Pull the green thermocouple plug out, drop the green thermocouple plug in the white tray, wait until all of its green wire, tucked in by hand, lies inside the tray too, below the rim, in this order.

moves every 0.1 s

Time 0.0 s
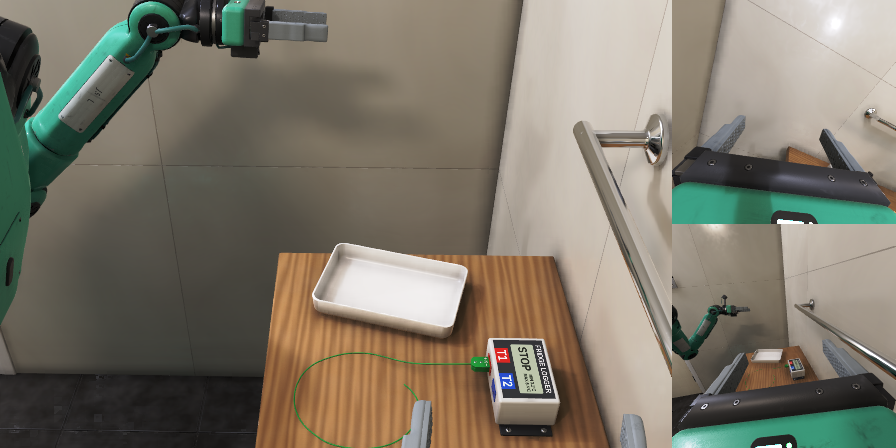C537 R530595333517507598598490483110e460662275 L498609506600507502504473404110e378671499

R499499500 L499499500500500500496
L503502496501500502500
L509506491502501504491
L517512484503502508500
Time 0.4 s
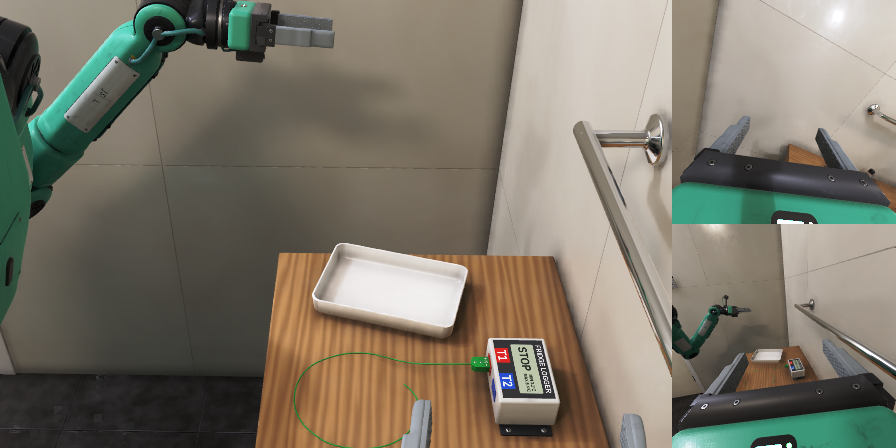C537 R530595333518507598598490483110e460662275 L501611503599511501504475403097e379670501

L525517479504503512489
R499499499 L530521474505503515500
L533523471505503516489
L532524468506504517500e545474535
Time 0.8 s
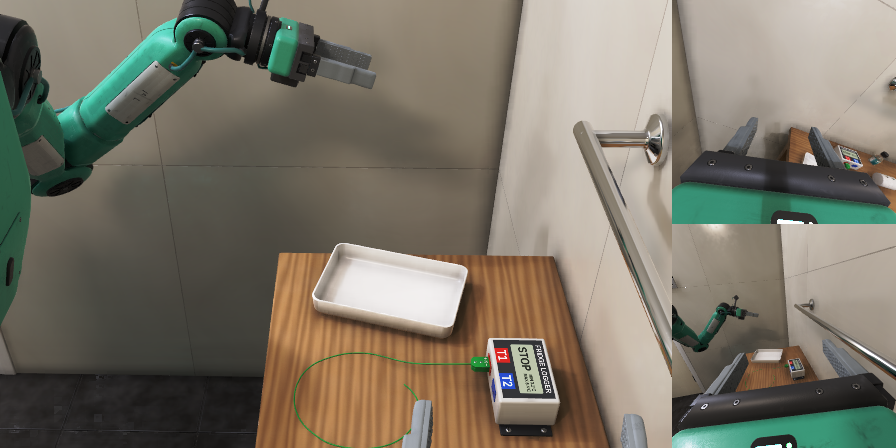C537 R530595333518507598598490483110e460662275 L514621492595532498504482402075e393665512

L530524466506504518493e548471535
L525524464506503516500e549474526
L522524461505503513495
L517523457503503510500
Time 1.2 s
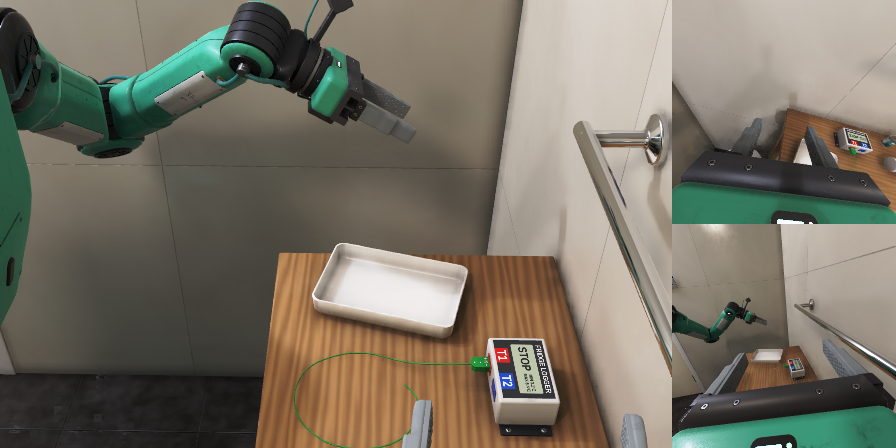C537 R530595333518507598598490483110e460662275 L526631476586552498503491400063e414655522

L514523454502502508495
L510522452502502507500
L508521451502502506496
L506521450502502506500
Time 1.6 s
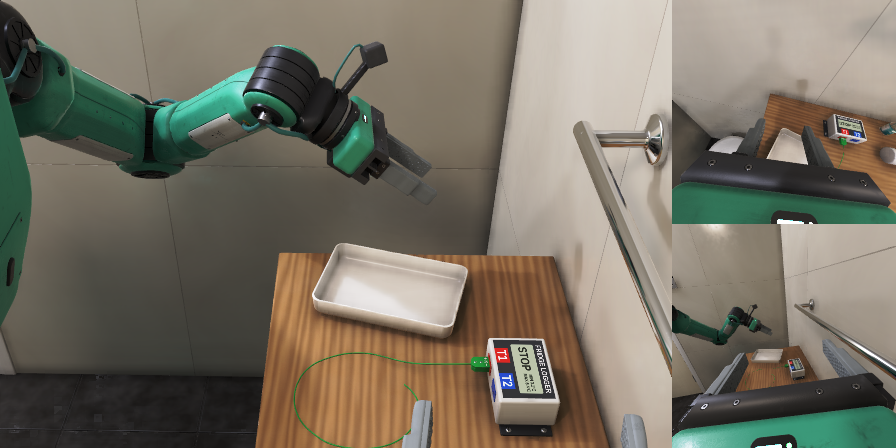C537 R530595333517507598598490483110e460662275 L530641456580560497501494400054e431659514

L506521450502502506495
L506521451502502506500
L506521451502502506495e532511467
L505521452502501506500e536495481
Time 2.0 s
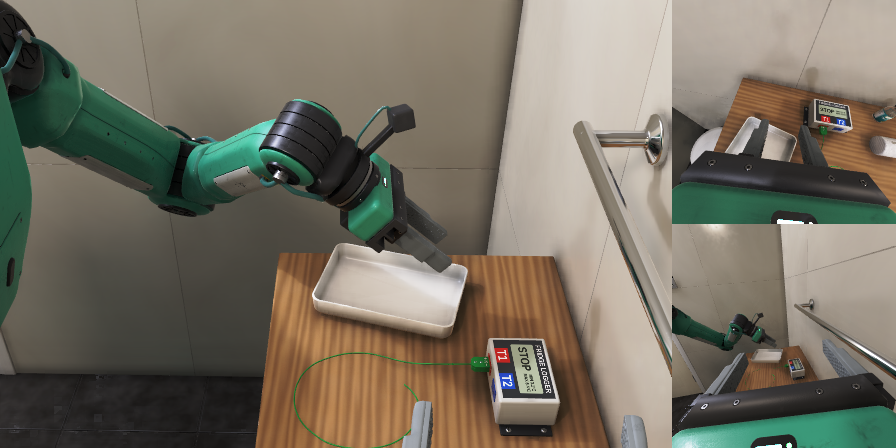C537 R530595333517507598598490483110e460662275 L533650435574567498499497400044e446666500

L505521453502501506496e540482491
L505520456502501506500e539481491
L505519459501501505500e534486484
L504515466501501504500e526492483
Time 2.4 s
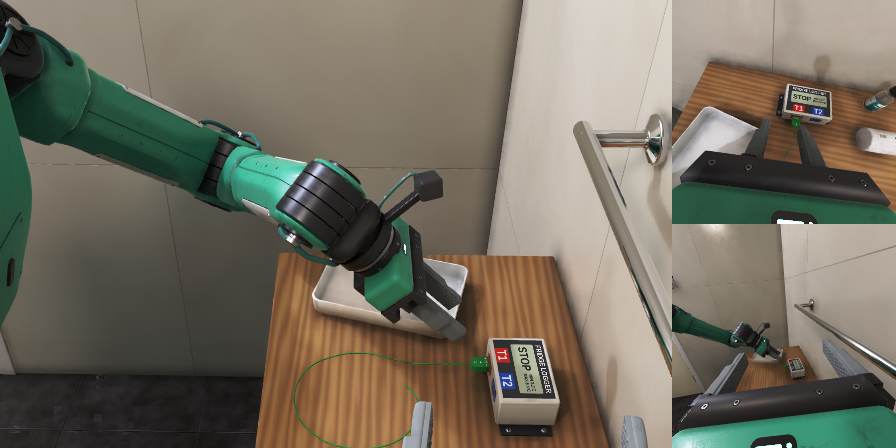C537 R530595332517507598598490483110e460662275 L536659417569572499499500400040e462659494

L502511475501501503500e518496485
L501506486500501502500e510498491
hold
L499499499
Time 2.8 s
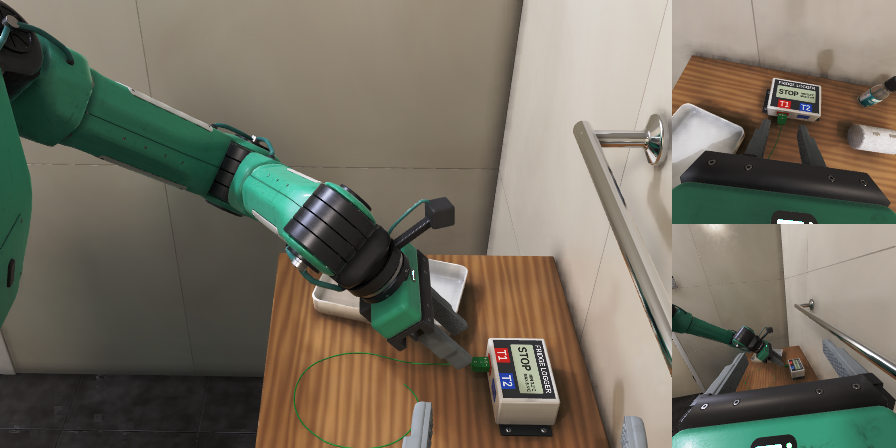C537 R530595332517507598598490483110e460662275 L537661411567574499498500400040e467658490

L499499500
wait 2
L499499501
hold
L498498501
hold
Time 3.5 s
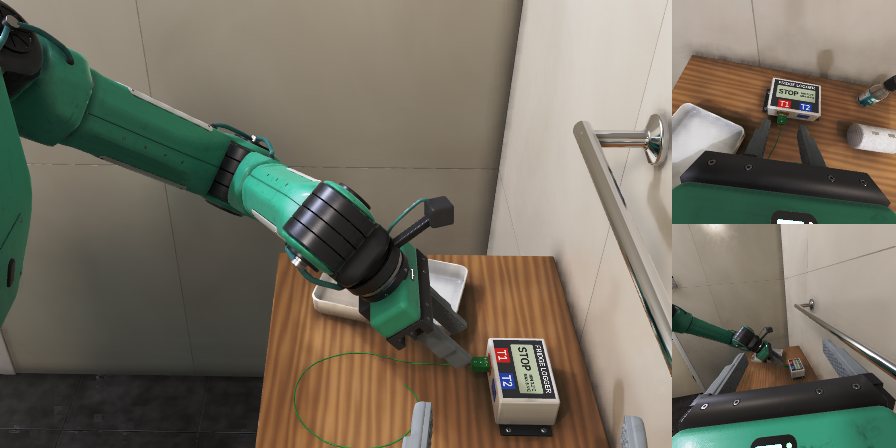C537 R530595332517507598598490483110e460662275 L536661411567574498497500400040e467658490

L499499501
hold
L500501501500500500495
L503506501
L506511501500500500495e500497503
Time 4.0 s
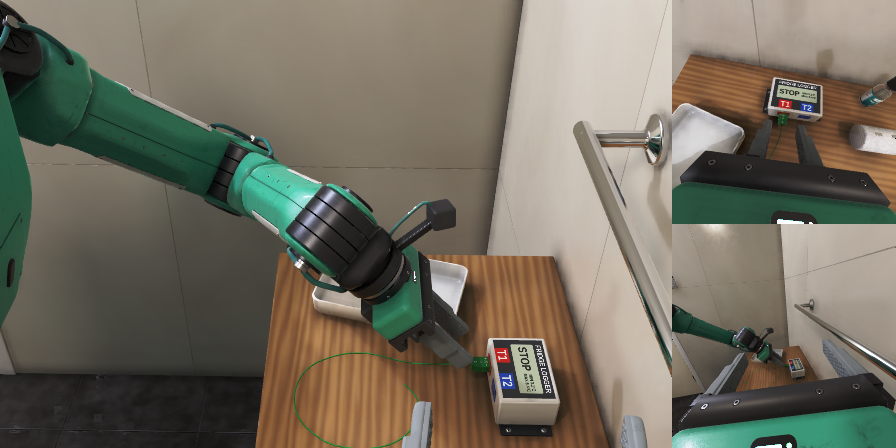C537 R530595332517507598598490483110e460662275 L537663411567574498498500400031e466658491

L508514502e501494506
L509514502500499500497e503493506
L508514502e502495504
L506511502e502496504
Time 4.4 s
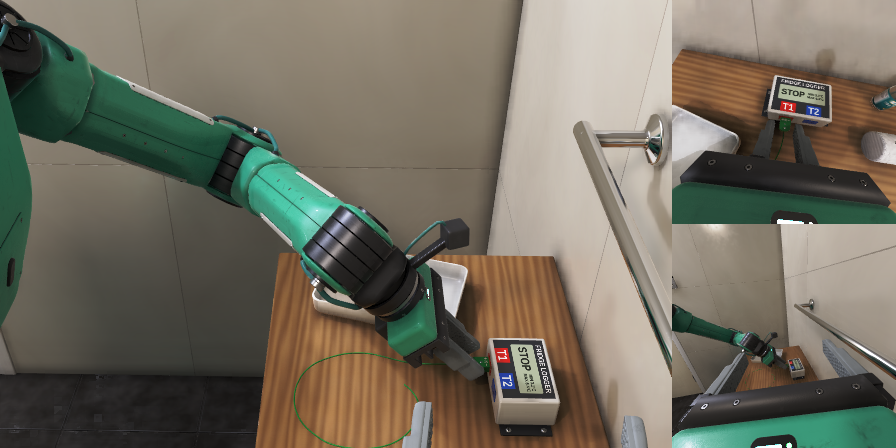C537 R530595332517507598598490483110e460662275 L541669412567574499499500400028e467656493

L503506501e501497503
hold
hold
L499499500500500500472
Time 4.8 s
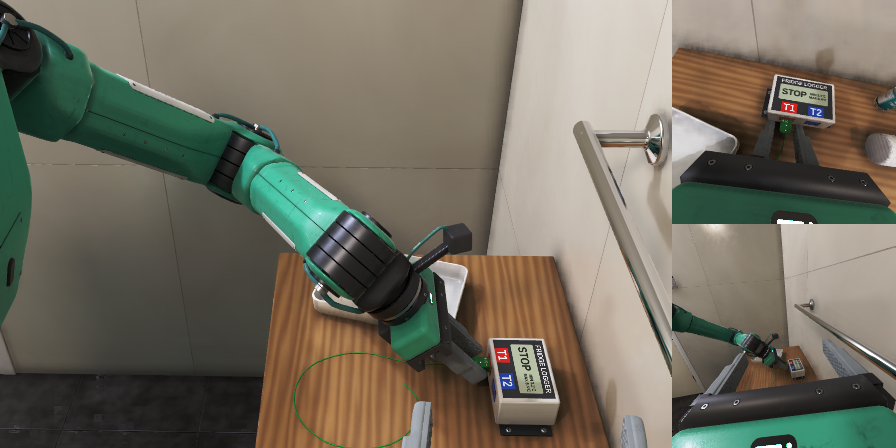C537 R530595332517507598598490483110e460662275 L542671412567574499498500400027e467655493

hold
hold
hold
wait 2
L494499502
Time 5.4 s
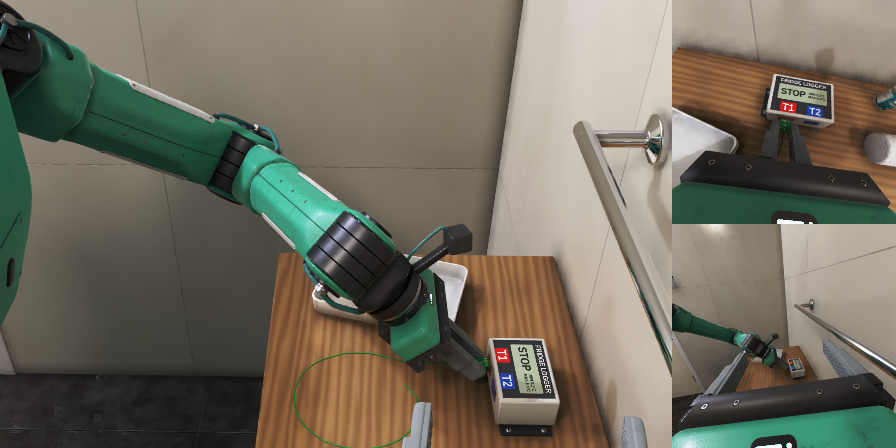C537 R530595332517507598598490483110e460662275 L542671412567574499498500400015e467655493

L489498502e498498505
R498499501 L486495504500500500500e498496507
L487490507500500499500e498495509
L494478513500501497500
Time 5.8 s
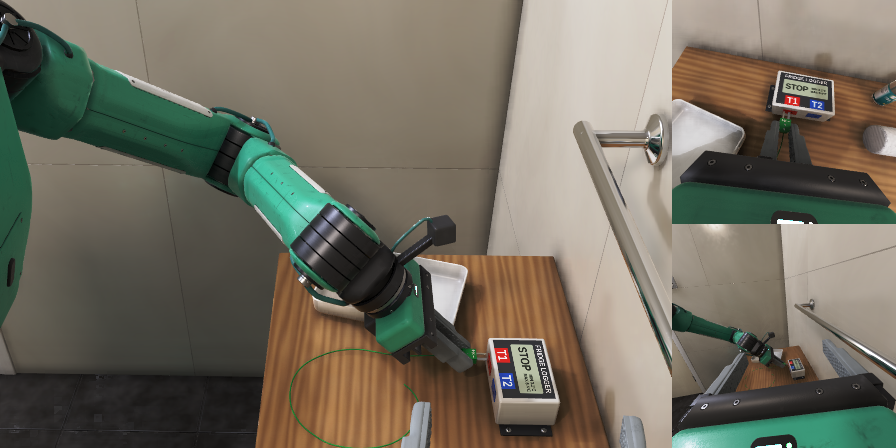C537 R530595333517507598598490483110e460662275 L538668414568573498498500400015e466654496

L498471517500502496500
L500463522499503495500
L500457525499504495500
L500454527499504494500
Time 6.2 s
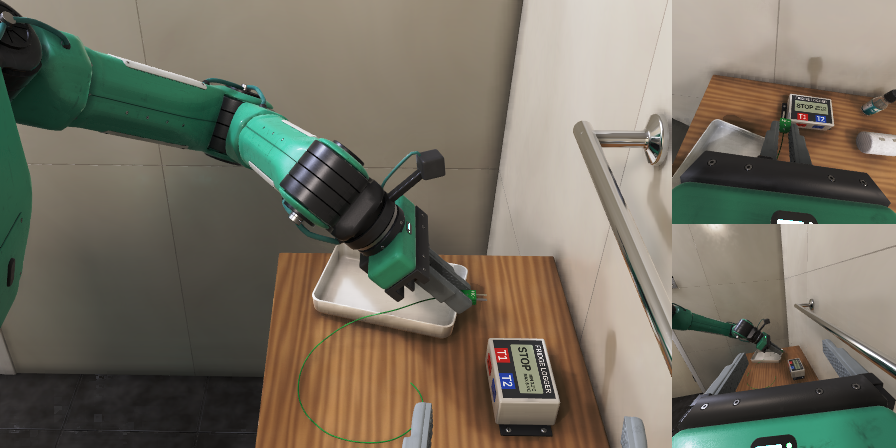C537 R530595332517507598598490483110e460662275 L538652423573568494493499400015e464647506

L500454527499504494500
R499499501 L500454528499504494500
L500453527499504494500
L500454527499504493500
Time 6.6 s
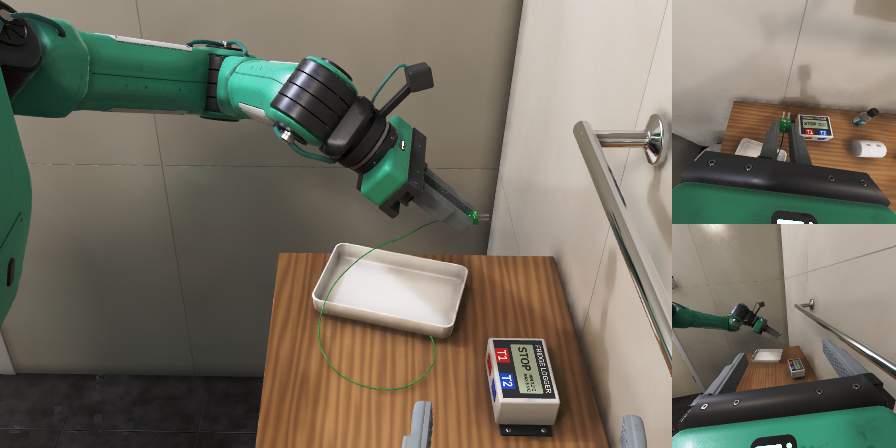C537 R530595333517507598598490483110e460662275 L538632435578561489487499401015e460636517

L500454527500504493500
L500457525500504494500e486473522
L500462522499503495500e486476519
L500471517499502496500
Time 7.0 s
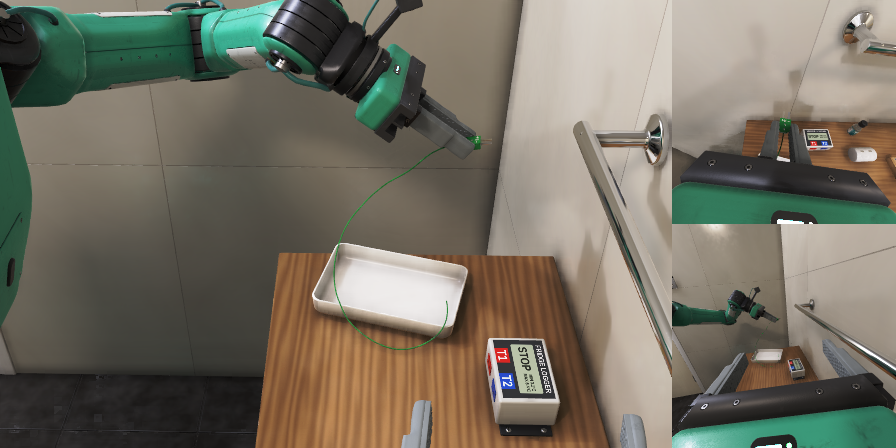C537 R530595333517507598598490483110e460662275 L538616445582554484482500402015e453625527

L499480511500502497500
L499489506
hold
hold
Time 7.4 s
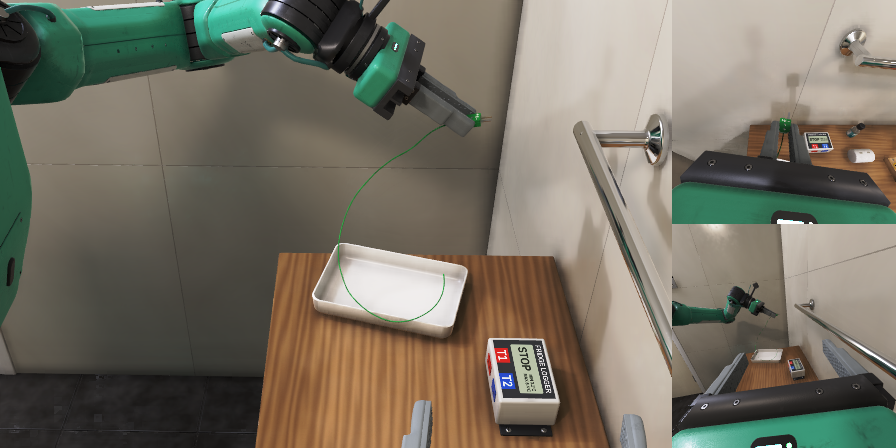C537 R530595333517507598598490483110e460662275 L538612447583553483480500402015e451622529

hold
hold
L499499499
L499499498
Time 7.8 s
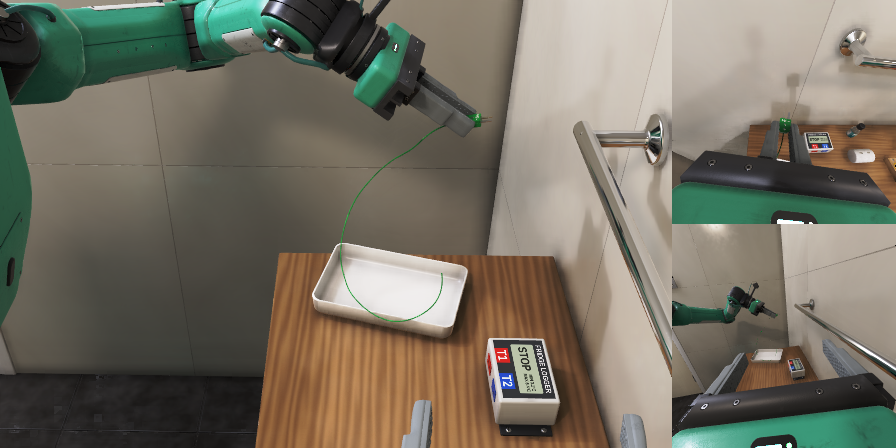C537 R530595333517507598598490483110e460662275 L538612447583553483480500402015e451622529

hold
hold
hold
L501498508
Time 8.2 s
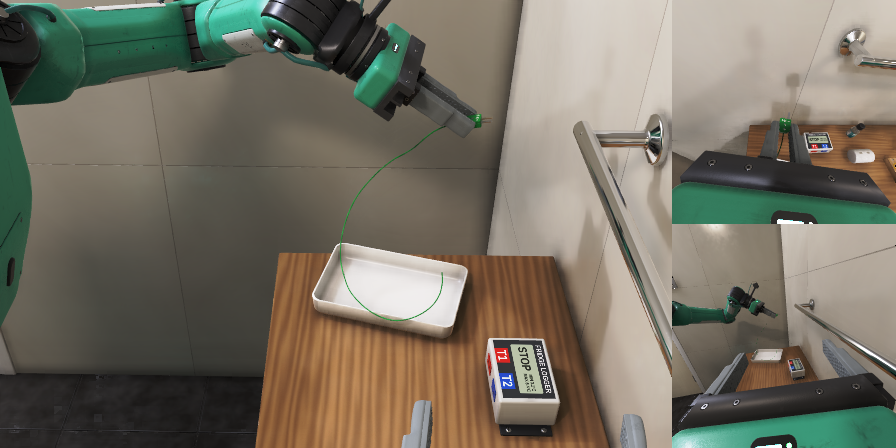C537 R530595333517507598598490483110e460662275 L538612447583553483480500402015e451622529

L503498515
L503504516
L502512511500500501500
L501521501
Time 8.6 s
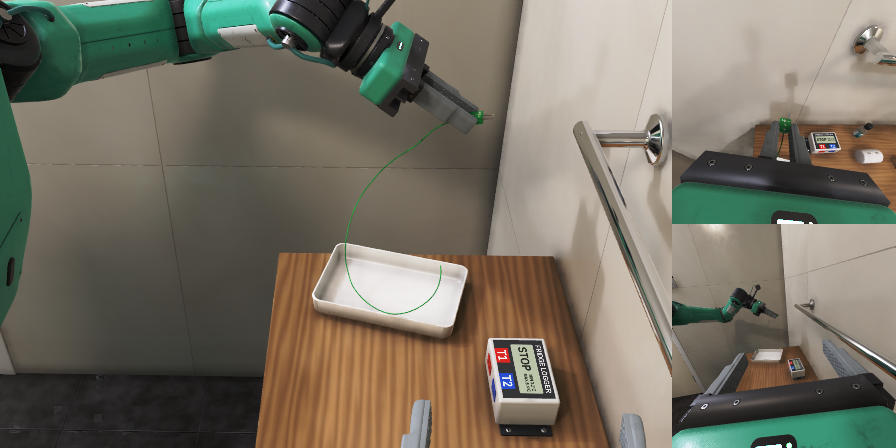C537 R530595333517507598598490483110e460662275 L540615453583554483480500402015e446621532

L498526491500500501500
L496527484500500501500
L495525482
L496520484501500501500
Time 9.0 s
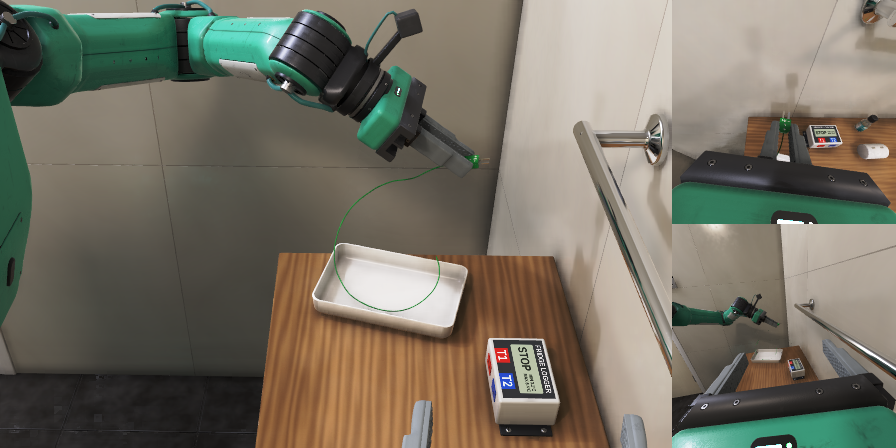C537 R530595333517507598598490483110e460662275 L539627446582555483480500402015e446627530

L496514488
L497507493500500501500
hold
L499499500
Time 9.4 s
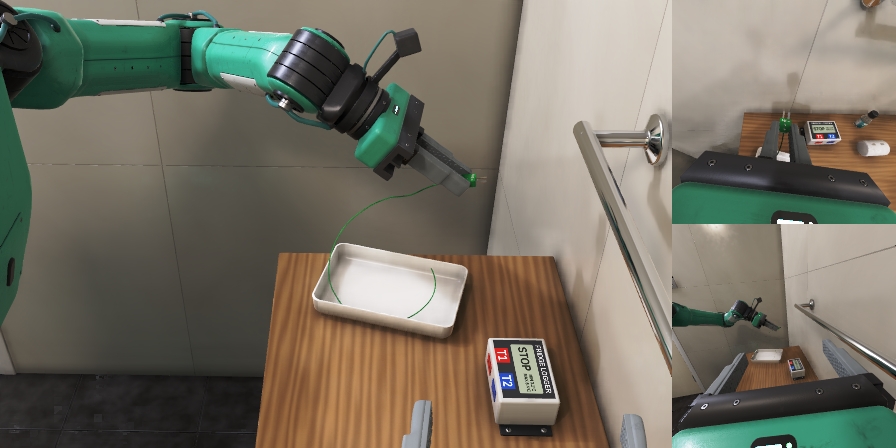C537 R530595333517507598598490483110e460662275 L538630444581556484480500402015e448630528

hold
hold
hold
L498506495
L496514489500500501500e505508493
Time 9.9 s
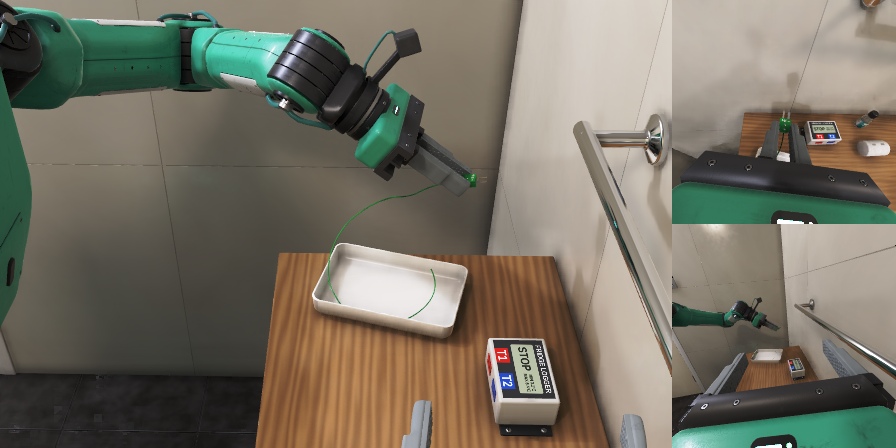C537 R530595333517507598598490483110e460662275 L538631443581556484480500402015e448631527

L494524483501500502500e506514490
L493529480500500502500e506519486
L492532480496499503500e502521487
L493530482492498504500
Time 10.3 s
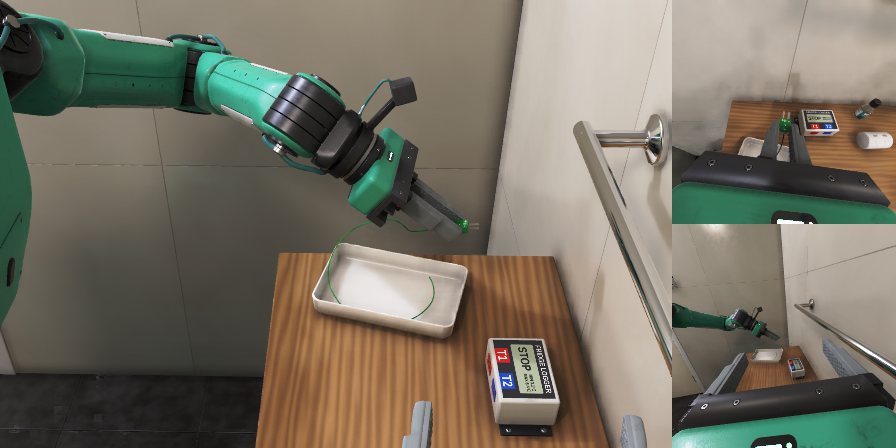C537 R530595333517507598598490483110e460662275 L536642436579558483481497402015e449638523

L494528485488497505500
L495526487485497506500
L496524488483497506500
L499523488483497505500
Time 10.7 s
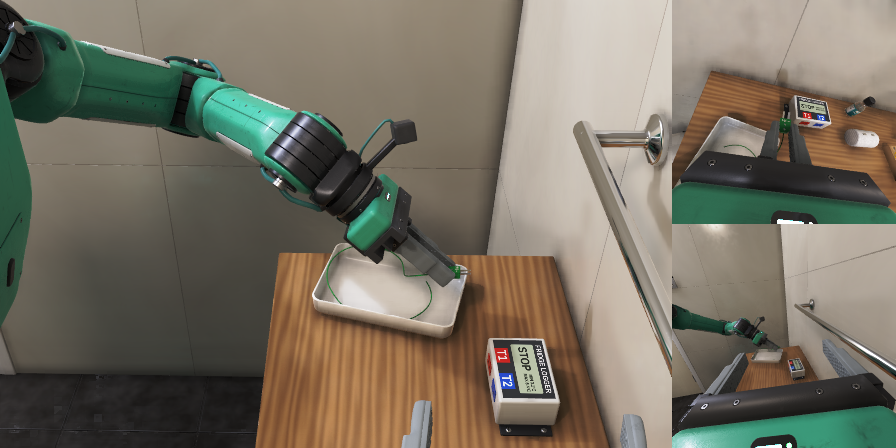C537 R530595333517507598598490483110e460662275 L534654430575561474486476404015e445645520

L508521485487498504500
L515520484492499502500
L514516490497501501500
L508511500499504500500
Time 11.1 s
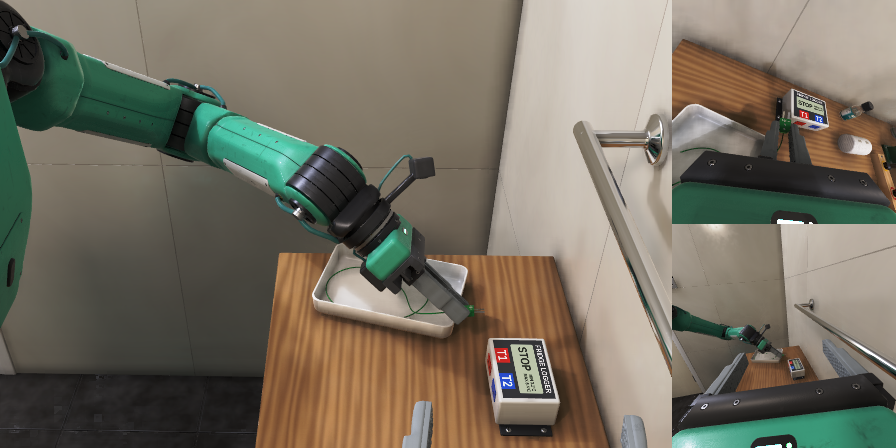C537 R530595333517507598598490483110e460662275 L539663424573560467489463408015e445652515

L495504512500506500500e490484517
L482500521500506500500e480476527
L476498523500506500500e475473530
L477500522500506500500e476473527
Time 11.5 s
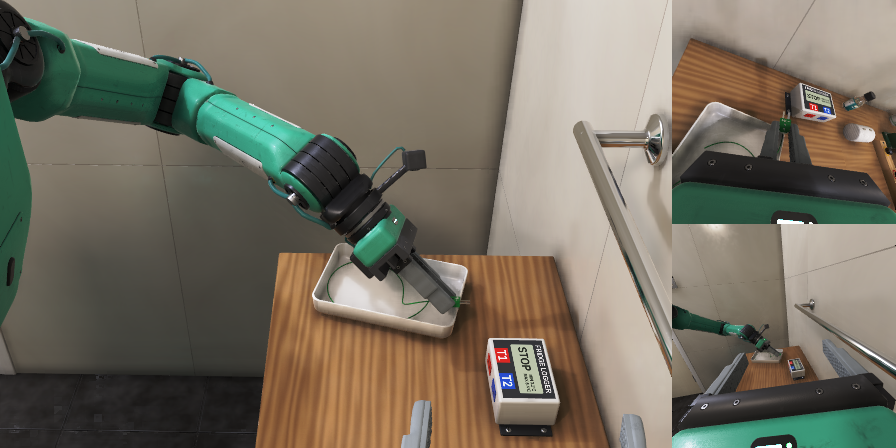C537 R530595333517507598598490483110e460662275 L534664431570560461481463409015e438643525

L484505518504505499500e483480518
L490511513509504497500e491490508
L496514508513503497500
L498514505513503497500
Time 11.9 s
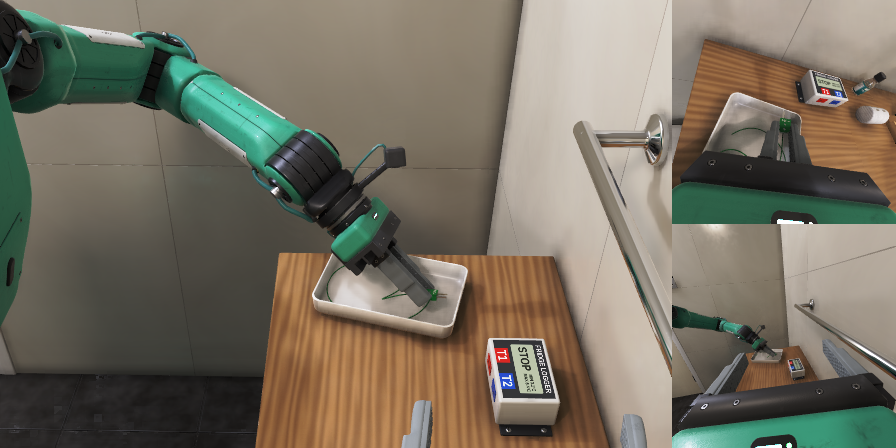C537 R530595333517507598598490483110e460662275 L530668437569562463474474407015e433638530

L499508502508502498500
hold
L499499500
hold
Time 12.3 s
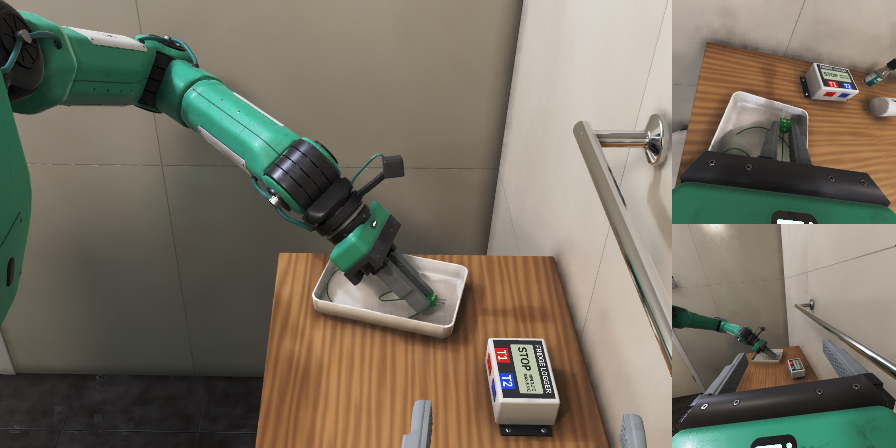C537 R530595333517507598598490483110e460662275 L529670438570563466472481406015e433639529

L500499500500500500514
L500499500500500500512
hold
hold
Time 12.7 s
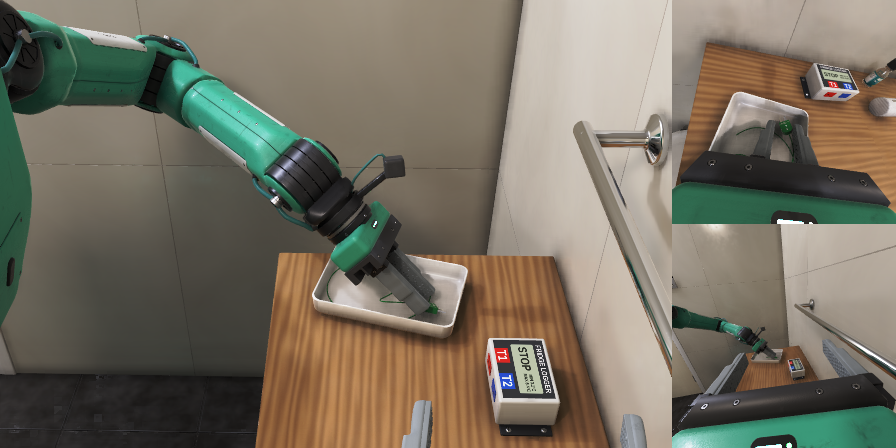C537 R530595333517507598598490483110e460662275 L530670438570563466472481406027e433639529

L499498500
L499491500
L498482500500499500503
L496472503502499501500
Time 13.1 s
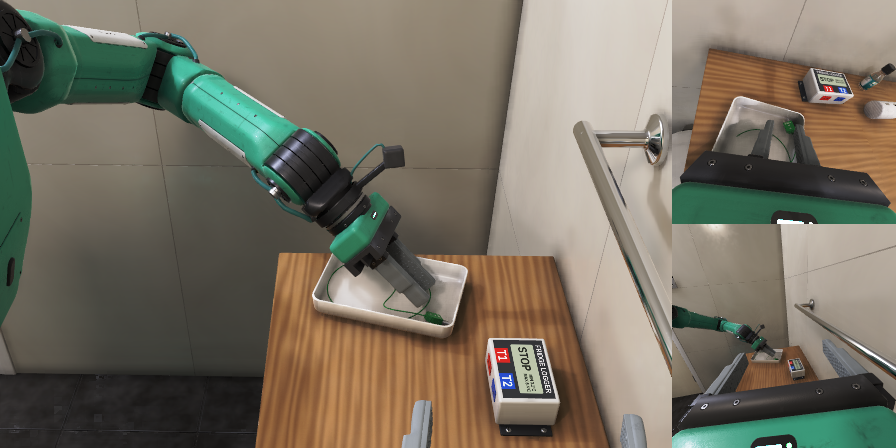C537 R530595333517507598598490483110e460662275 L529666438570563467473481406030e434638530

L492466508504500502517
L483468517508499506500
L475474525511498509513
L473478527512499510500
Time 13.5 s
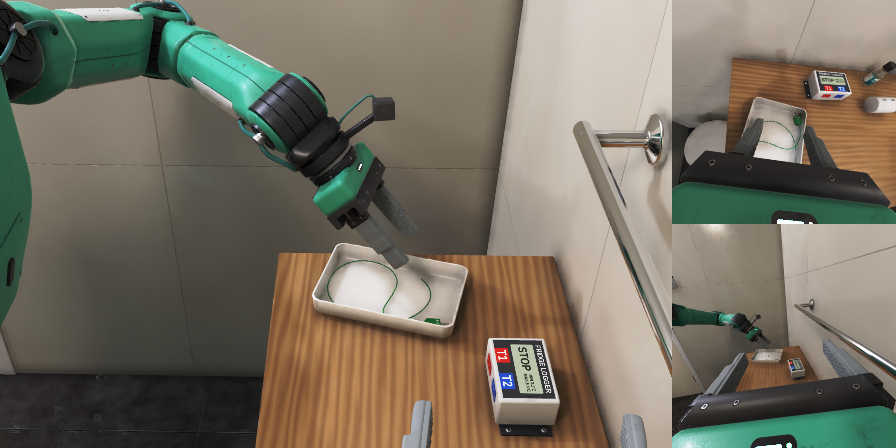C537 R530595333517507598598490483110e460662275 L522653446564573477476491403060e434627534

L475482525511499509506
L481486519509499507500
L487490513506499505500
L493495506
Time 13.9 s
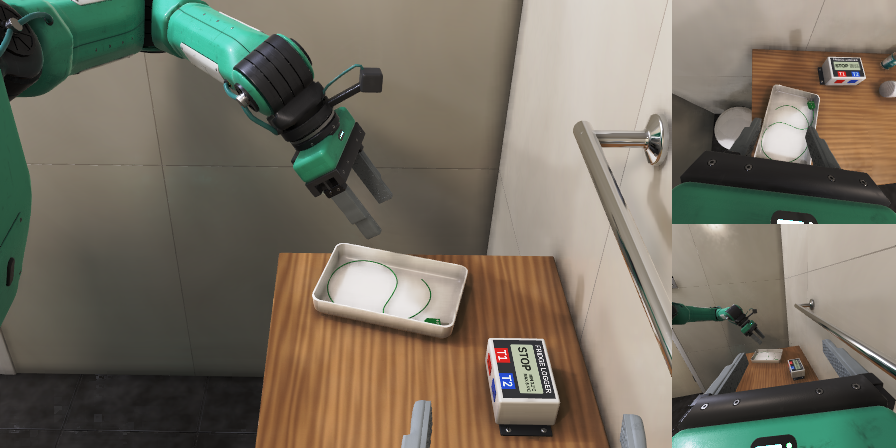C537 R530595333517507598598490483110e460662275 L515648453558581486477499403066e433619538

L497498502501500501500
hold
hold
hold
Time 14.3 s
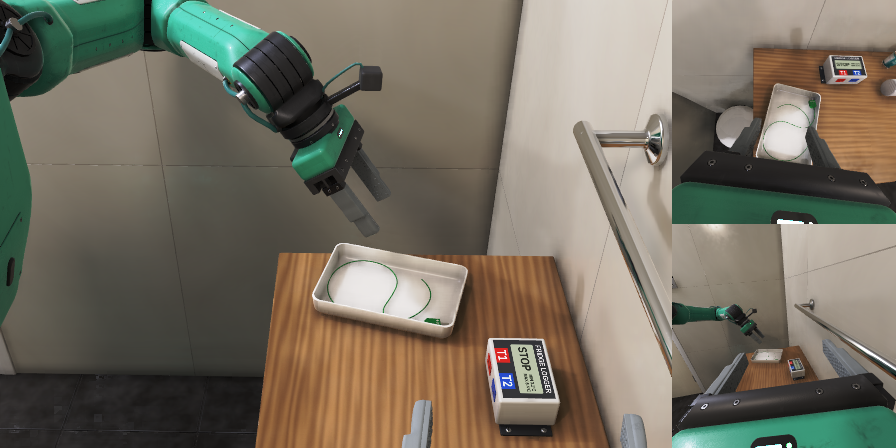C537 R530595333517507598598490483110e460662275 L515648454557581486477500403066e432618538

hold
hold
hold
hold
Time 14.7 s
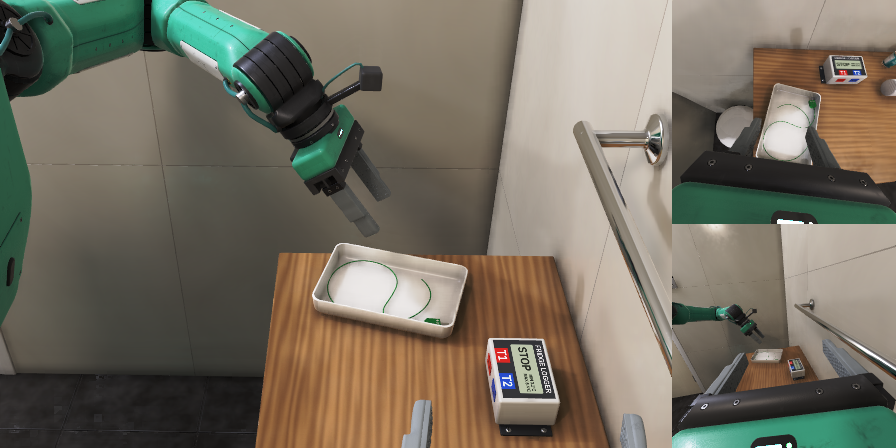C537 R530595333517507598598490483110e460662275 L515648454557581486477500403066e432618538

hold
hold
hold
hold
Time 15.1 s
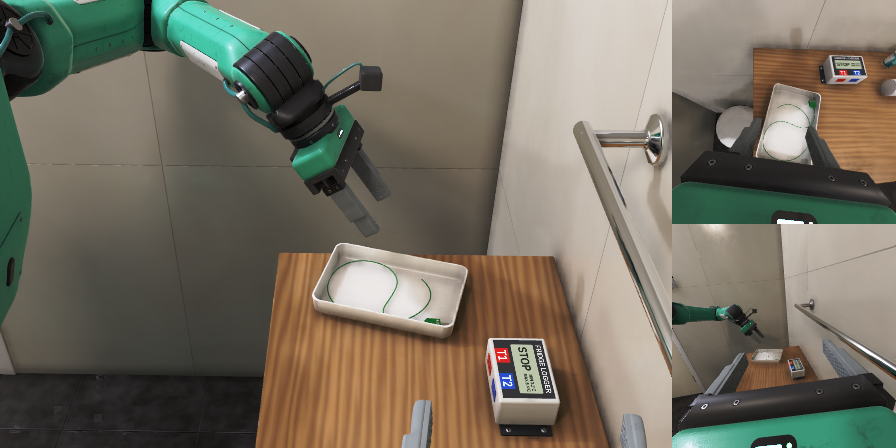C537 R530595333517507598598490483110e460662275 L515648454557581486477500403066e432618538

hold
hold
hold
hold
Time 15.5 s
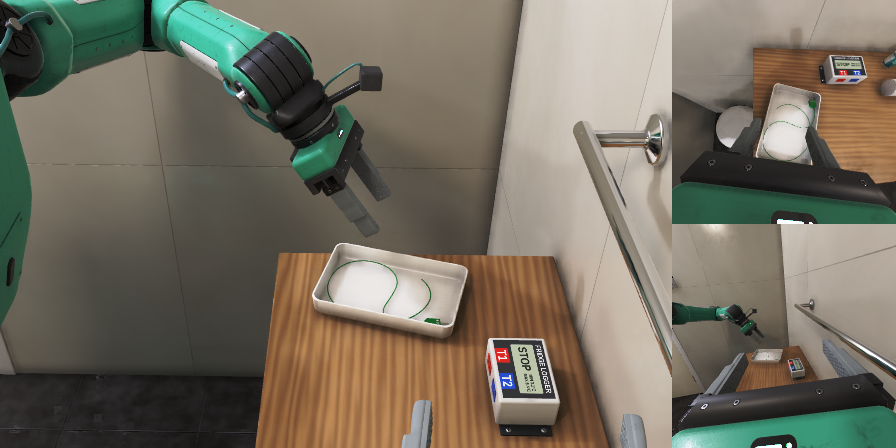C537 R530595333517507598598490483110e460662275 L515648454557581486477500403066e432618538

done
